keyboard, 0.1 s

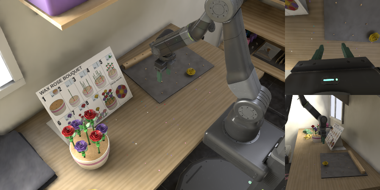R 104 1011 1000, -1 100 0, 66 1 75, 60. Base. Camera 1988, 0 76 65, 100 0 0

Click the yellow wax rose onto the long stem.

> d17 f7 w15 e1
